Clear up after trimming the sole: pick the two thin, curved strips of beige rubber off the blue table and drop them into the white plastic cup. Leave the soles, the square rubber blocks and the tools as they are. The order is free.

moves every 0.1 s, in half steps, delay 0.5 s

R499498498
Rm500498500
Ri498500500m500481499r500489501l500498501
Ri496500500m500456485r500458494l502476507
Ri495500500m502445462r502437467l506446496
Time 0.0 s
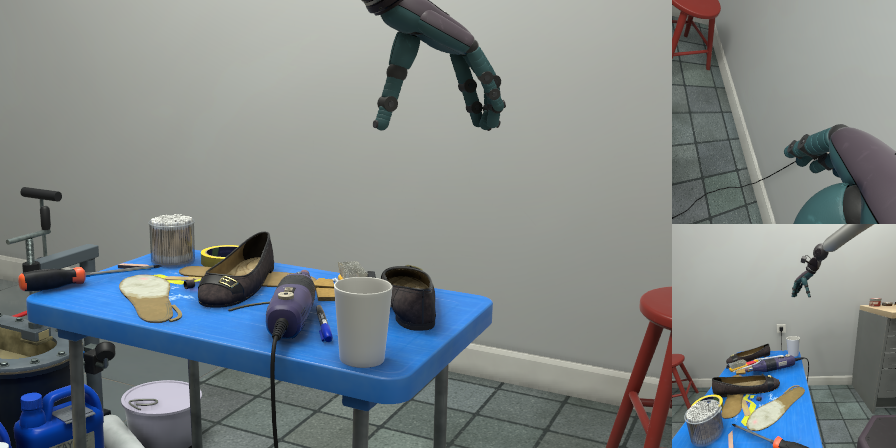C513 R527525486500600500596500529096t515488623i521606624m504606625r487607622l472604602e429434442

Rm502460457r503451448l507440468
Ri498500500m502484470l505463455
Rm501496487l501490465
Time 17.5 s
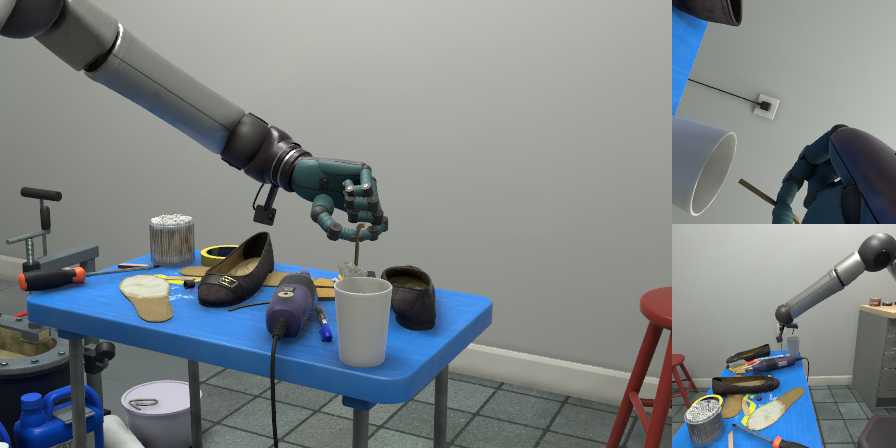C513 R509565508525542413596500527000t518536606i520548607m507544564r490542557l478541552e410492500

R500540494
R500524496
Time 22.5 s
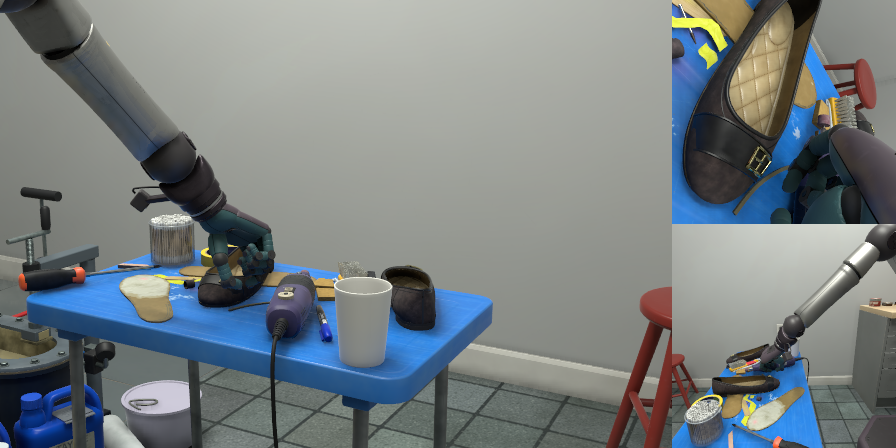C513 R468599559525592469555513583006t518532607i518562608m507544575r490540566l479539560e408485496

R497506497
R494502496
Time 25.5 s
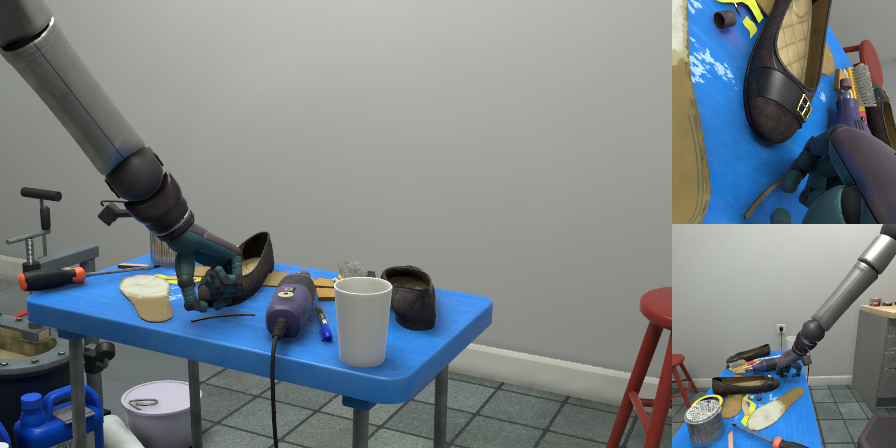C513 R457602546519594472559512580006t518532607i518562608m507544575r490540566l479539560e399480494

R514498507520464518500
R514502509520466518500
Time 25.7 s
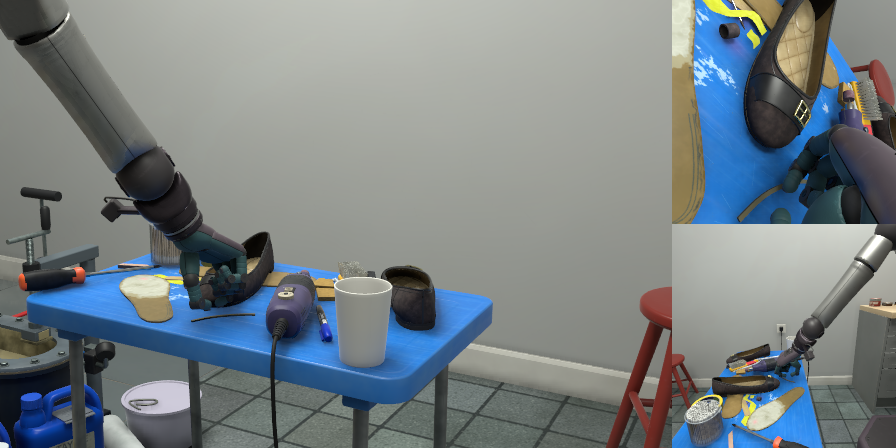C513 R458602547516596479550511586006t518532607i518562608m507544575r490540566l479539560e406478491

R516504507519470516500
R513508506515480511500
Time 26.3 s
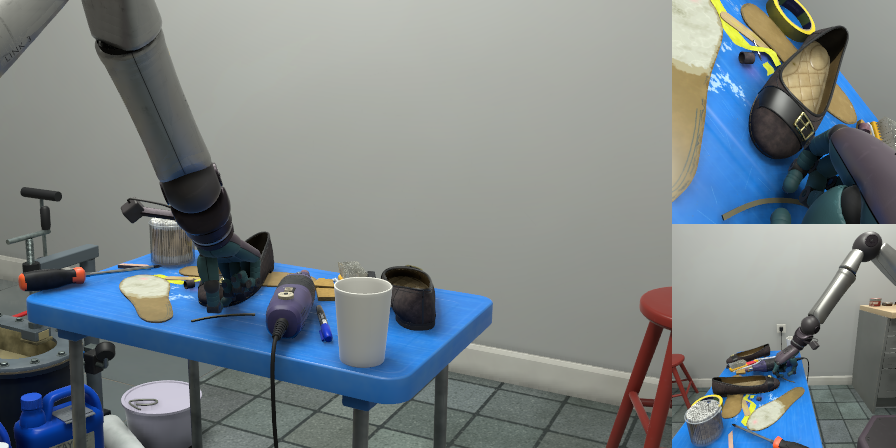C513 R460604550505600497521502598006t518532607i518562608m507544575r490540566l479539560e442482471

R499504498
hold
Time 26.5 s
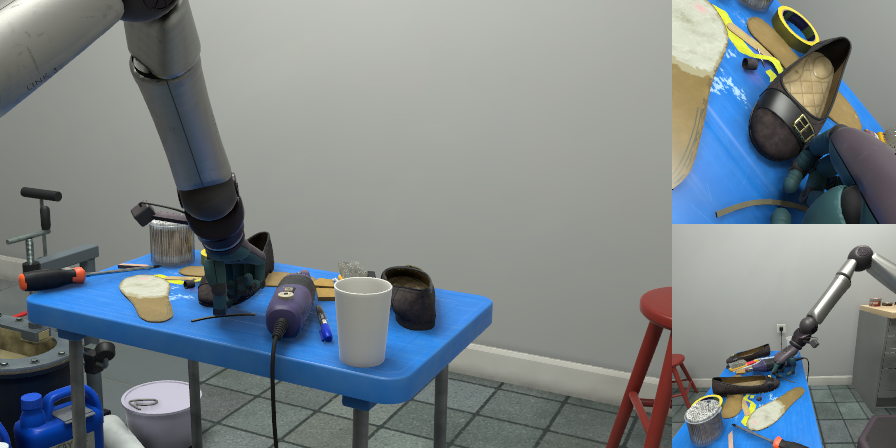C513 R462604551501600502514498599006t518532607i518562608m507544575r490540566l479539560e454489462

hold
Rt500505500i501495500
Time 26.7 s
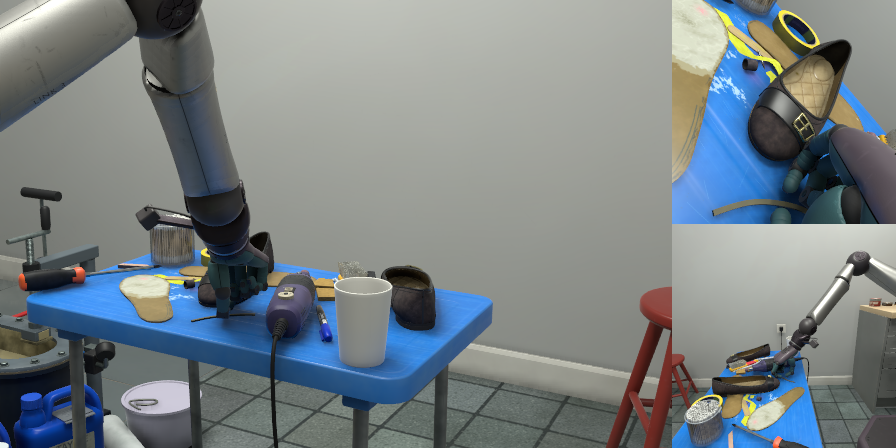C513 R462605551501600503512497599006t518532607i518562608m507544575r490540566l479539560e456492460

hold
Ri500495500
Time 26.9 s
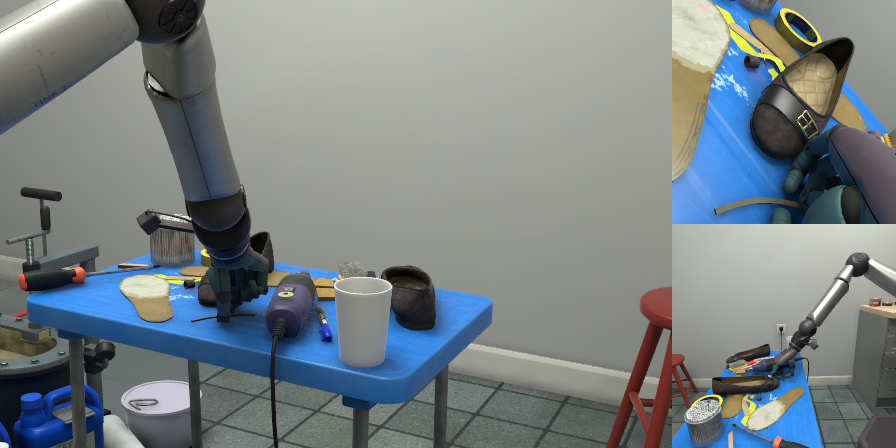C513 R462607551500600503512497599006t518532607i518562608m507544575r490540566l479539560e457492460

Ri500495500
hold
Rt500496500i501496500
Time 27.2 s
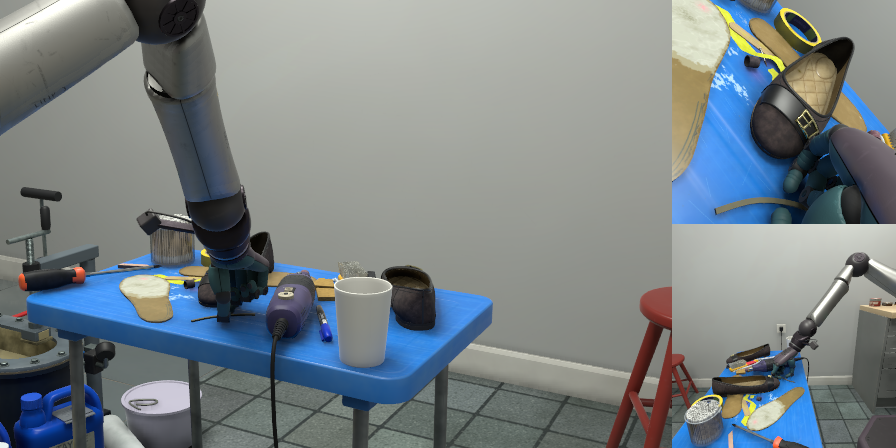C513 R462607551500600503512497599006t518532606i518562608m507544575r490540566l479539560e457493460

Ri501496500
Ri501496500
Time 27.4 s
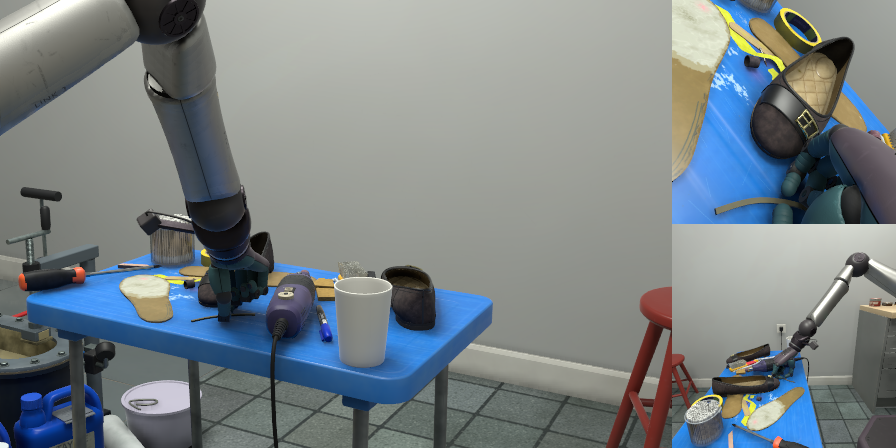C513 R462607551500600503512497599000t518536606i519558608m507544575r490540566l479539560e457493460

Ri500496500
Rt500500501i499500500
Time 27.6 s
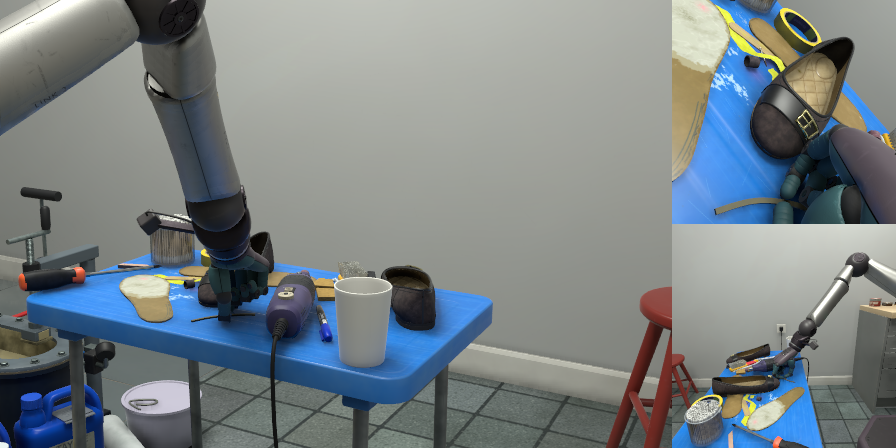C513 R462607551500600503512497599000t518537606i519555608m507544575r490540566l479539560e457493460

Rt500504499i500498499m500499498r500500498l500501498
Rt501505498i501497498m500500497r500500497l501500497
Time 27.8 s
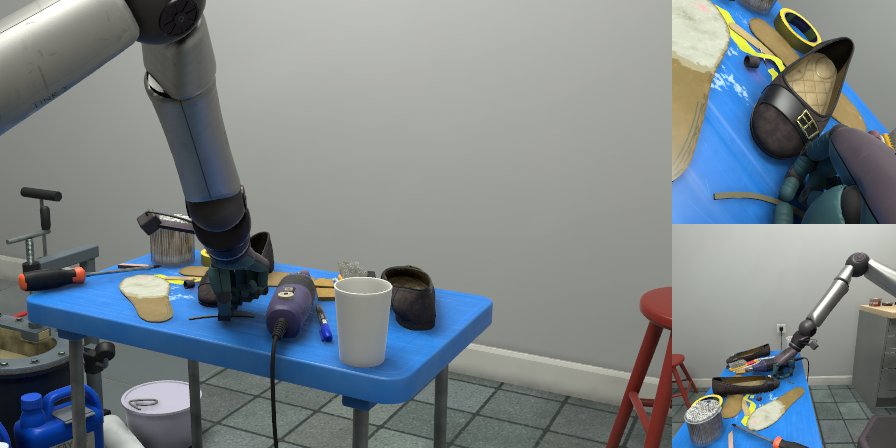C513 R462607551500600504512497599000t518535606i519553607m507544575r490540566l479539560e457493460

Rm500500497r500500497l501500497
Rt500504499m500500497r500500497l501500497
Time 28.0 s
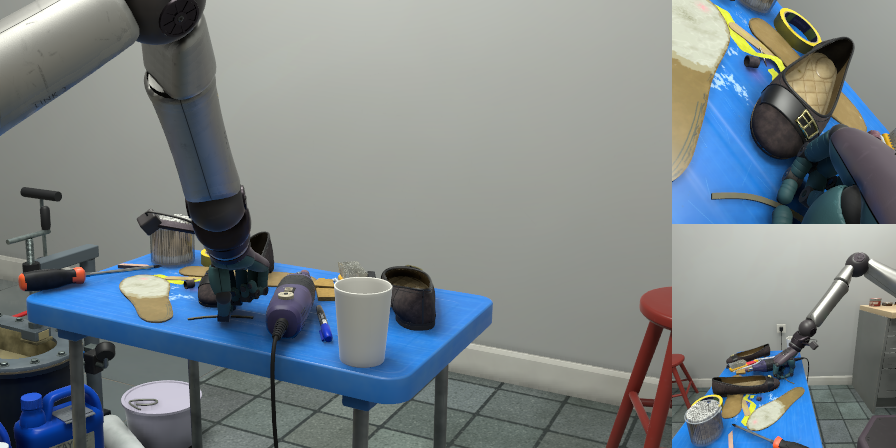C513 R462607551500600503512497599000t518534606i520550607m507544575r490540566l479539560e457493460

Rt500504499i500496498m500500497r500500497
Rm500500497r500500497l500500498
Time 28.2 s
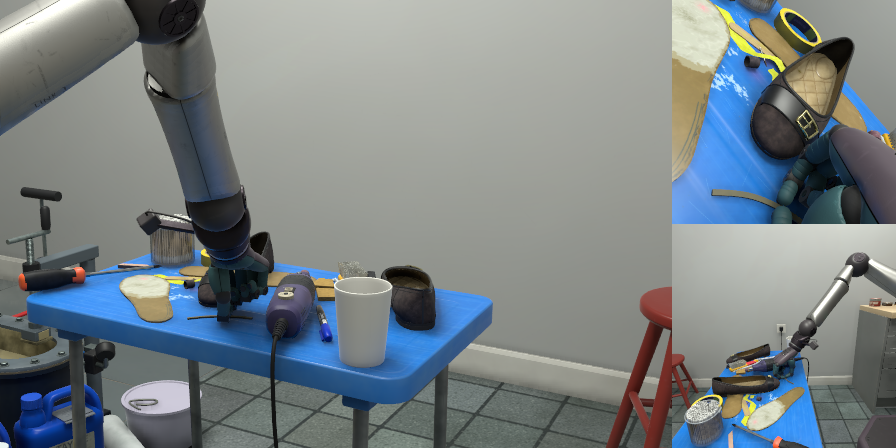C513 R462607551500600503512497599000t518534606i519550607m507544575r490540566l479539560e457493460

Rm500500497r500500497l500500498
Rm500500497l500501498
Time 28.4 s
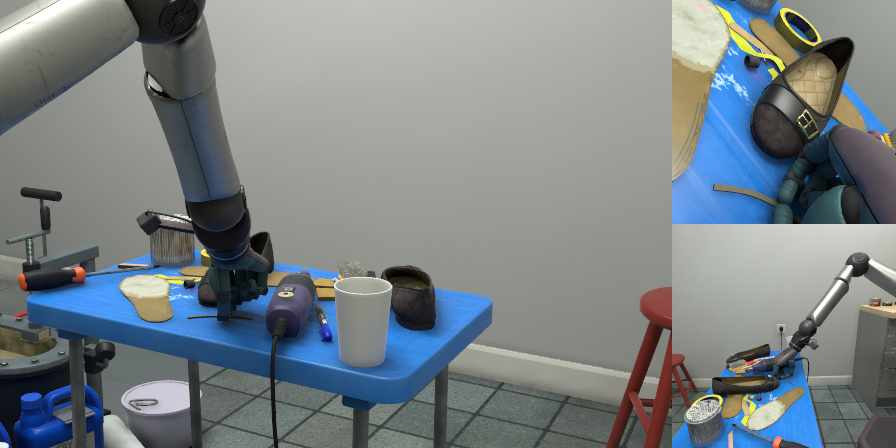C513 R462607551500600503512497599000t518535606i520550607m507544573r490540564l479539558e457493460

Rm500500497r500501498
R499498498i501496498m500500497l500501499
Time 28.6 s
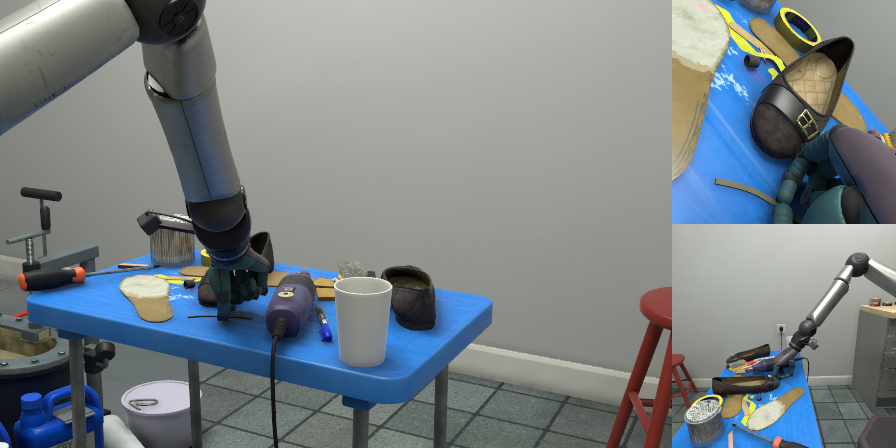C513 R462607551500600503512497599000t518535606i520550607m507544571r490540563l479539556e457493460

R499494498m500501498r499501499l500501499
R499490498r499501499
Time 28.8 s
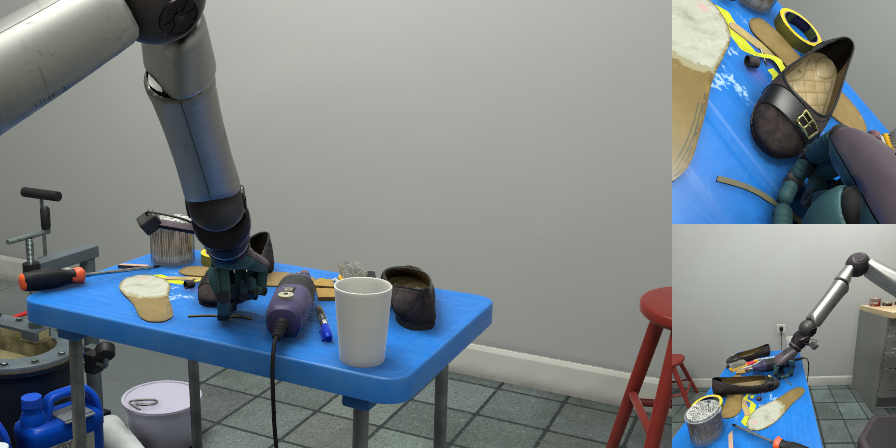C513 R462607551500600503512497599000t518535606i519549607m507544569r490540560l479539555e457493460

R499484498t500505498
R499476498i500496498
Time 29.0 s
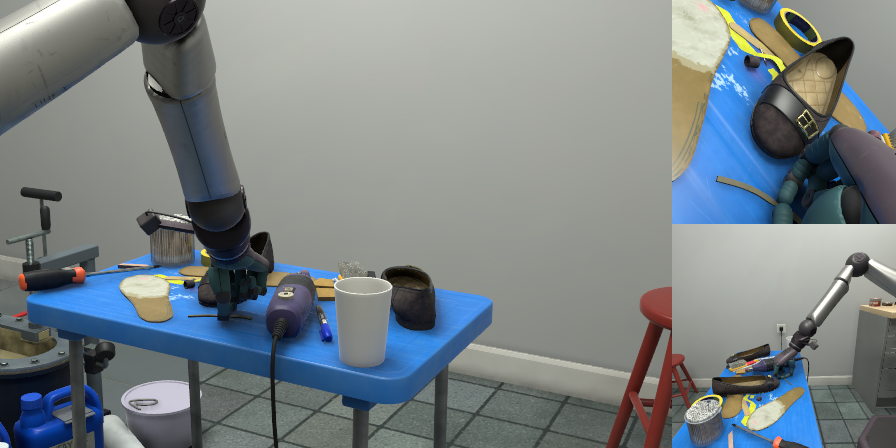C513 R462607551500600503512497599000t518535606i519549607m507544567r490540559l479540553e457493460

R497470499t500505498r500501500
R497464499
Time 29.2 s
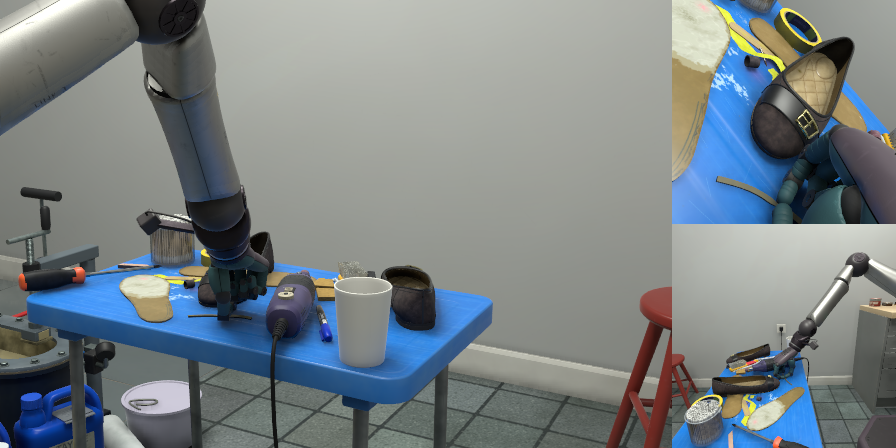C513 R462607551500600503512497599000t518535606i520549607m507544565r490541558l479540553e457493460

R497460499
R499454498
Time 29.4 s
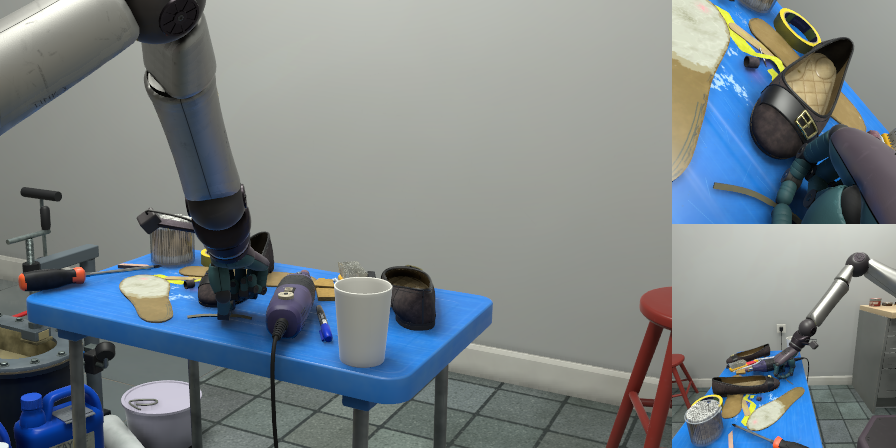C513 R462606551500600503512497599000t518535607i520549607m507545564r490541558l479541552e457492460

R499452498
R499464498
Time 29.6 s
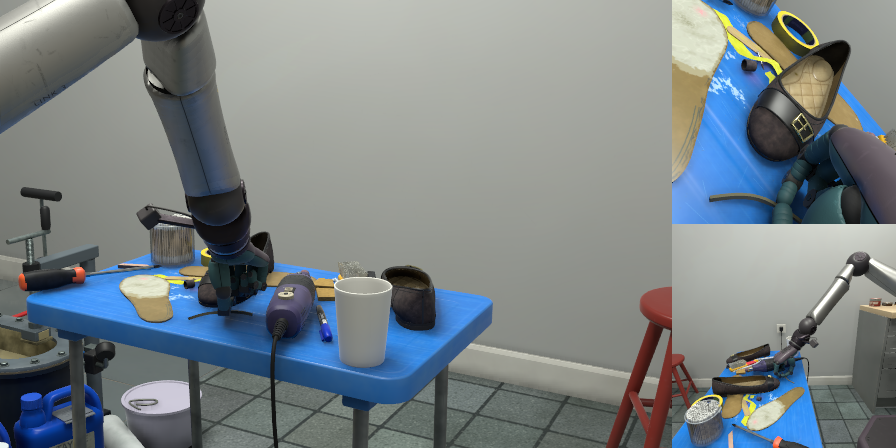C513 R462604551500600503512497599000t518536606i520548607m507545564r490542557l479541552e457492459

R499478498
hold
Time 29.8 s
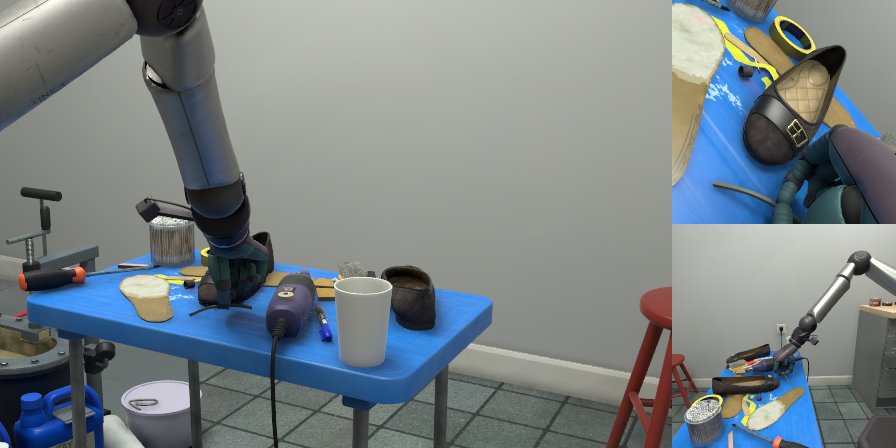C513 R462602551500600503512497599000t518536607i520548607m507545564r490542558l479541552e457491458

hold
hold
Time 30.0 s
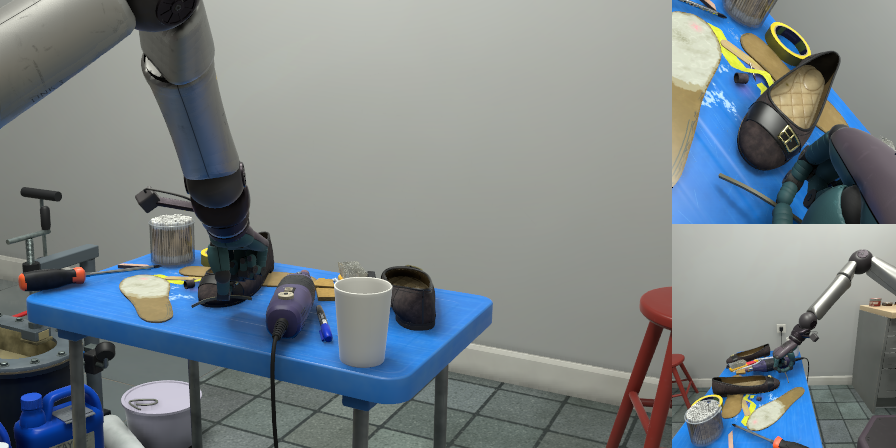C513 R462598551500600503512497599000t518536607i520548607m507545564r490542558l479541552e457490456

hold
hold
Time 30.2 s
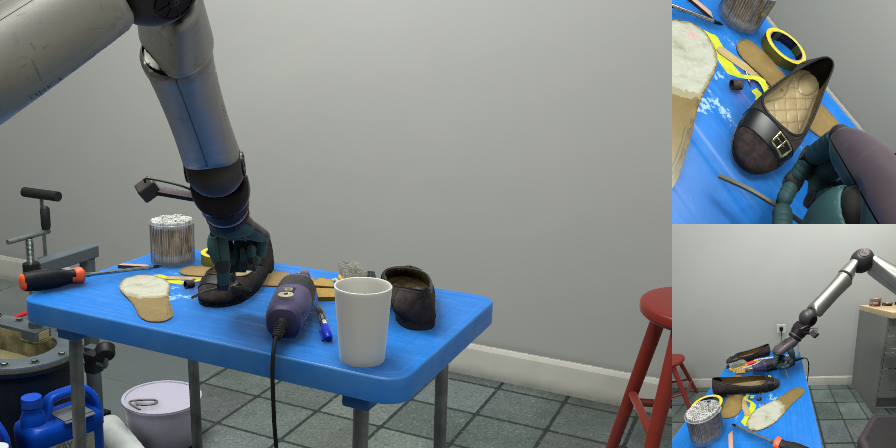C513 R462595551500600503512497599000t518536607i520548607m507545564r490542558l479541552e457488454

R505472491e506496478
R514446486500500496500e502484462
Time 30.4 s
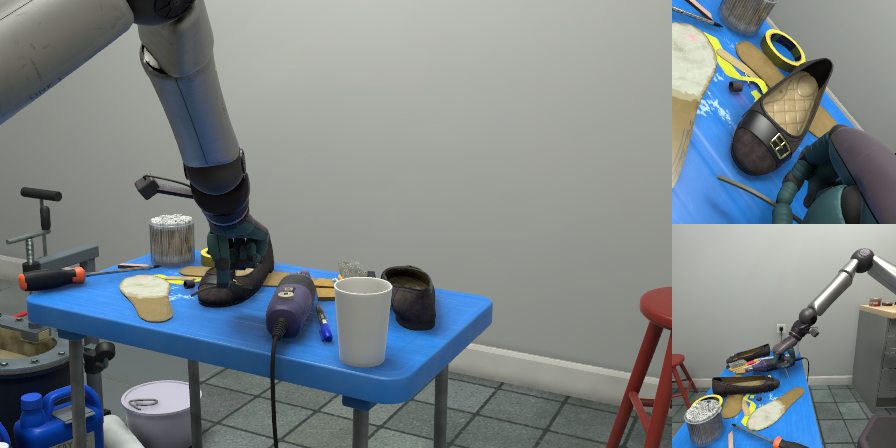C513 R462595551500600503512497599000t518536607i520548607m507545564r490542558l479541552e457488453

R523416476498500484500e476448462
R529402469495500472500e443418475
R538406461493502462500e416402490
R550420452493502455500e402402502
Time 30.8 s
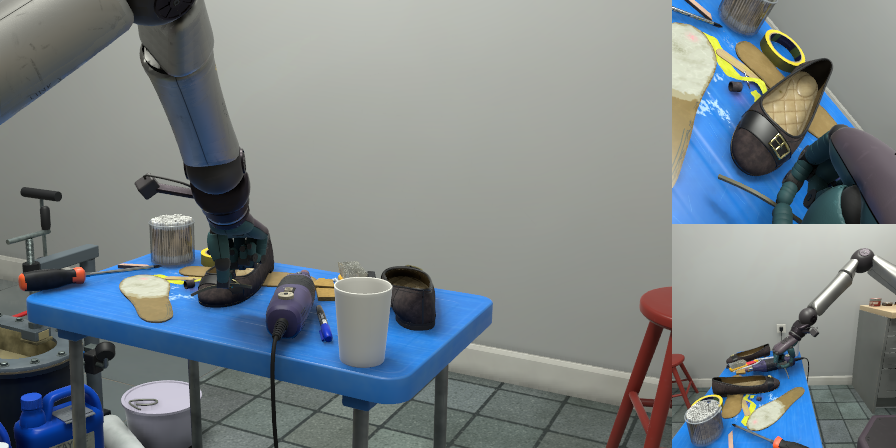C513 R462595551500600503512497599000t518536607i520548607m507545564r490542558l479541552e457488453

R559440447494502451500e388410521
R562454443494500451500e380422539
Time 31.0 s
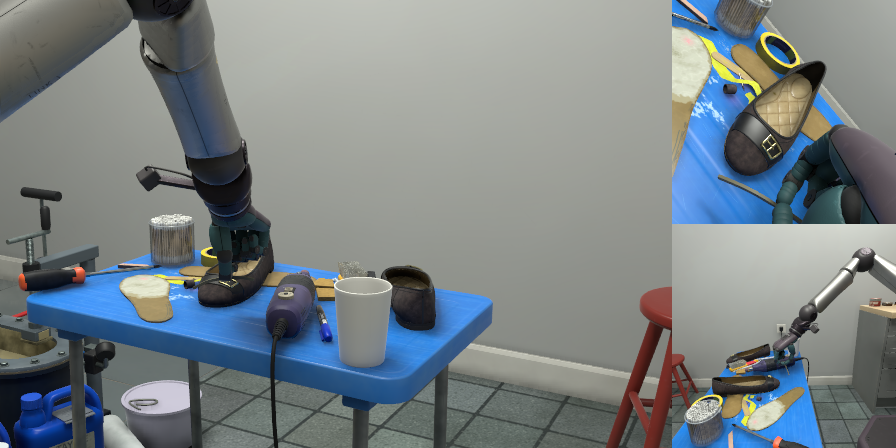C513 R464590550501600503512496599000t518536607i520548607m507545564r490542558l479541552e457487451

R554468451494500457500e391442545
R541478458494500468500e434466524
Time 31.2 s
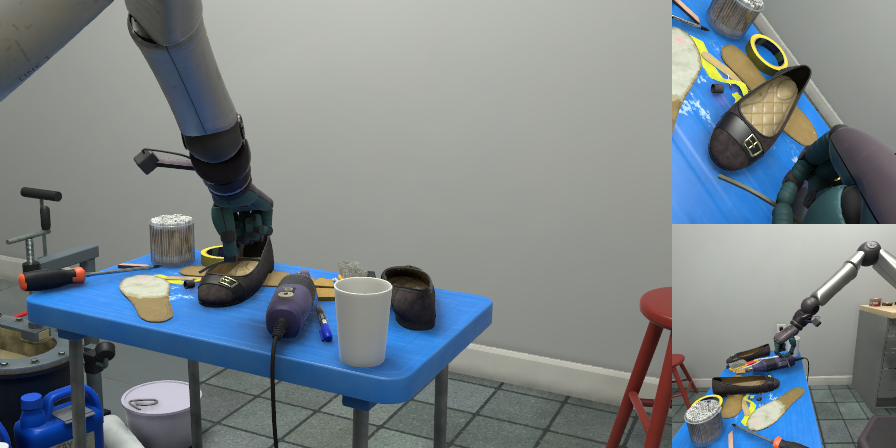C513 R466584548507600503512497599000t518536607i520548607m507545564r490542558l479541552e454481448

R534486465494500474500e485488495
R534490465496502474500e519502473
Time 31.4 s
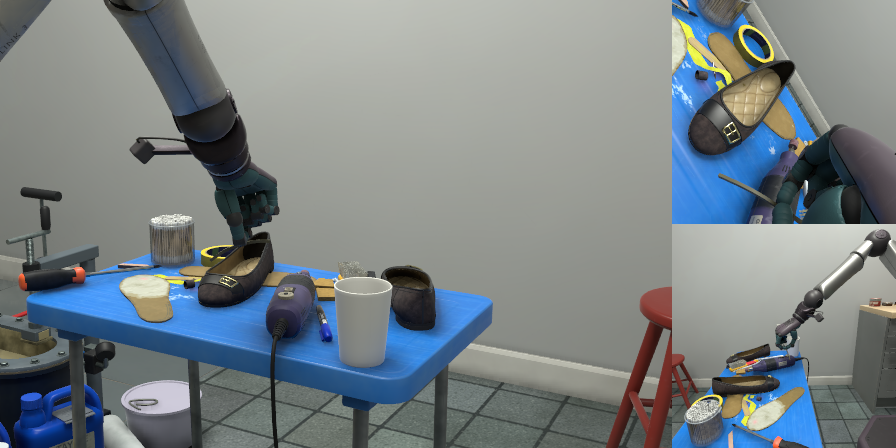C513 R471576544522598500512497599000t518536607i520548607m507545564r490542558l479541552e447473447

R542490460496502467500e538508459
R553488453495500459500e541512456
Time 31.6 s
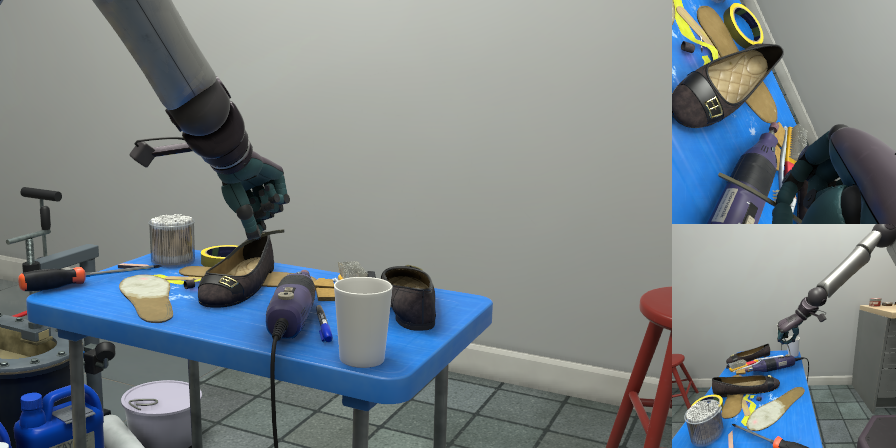C513 R477573540535594498512497599000t518536607i520548607m507545564r490542558l479541552e437466450

R559488447494500453500e540516460
R563488443494500451500e538518466
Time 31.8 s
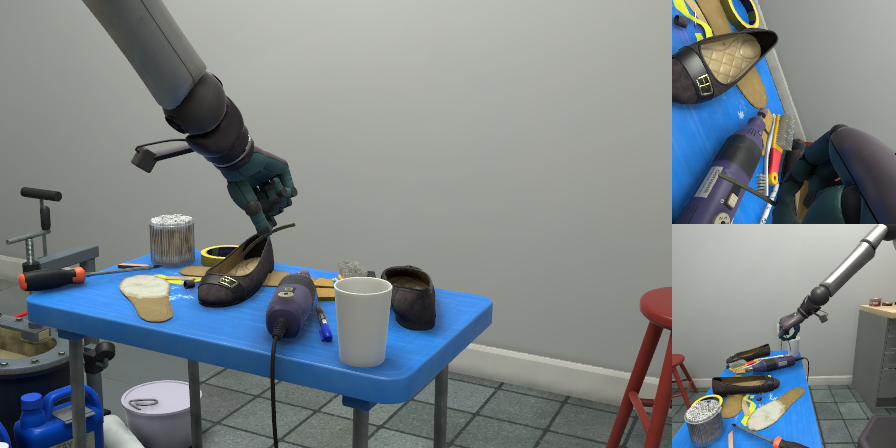C513 R480571537542591497512498599000t518536607i520548607m507545564r490542558l479541552e430463453

R567488441493500449500e536518471
R570488438494500451500e535520475
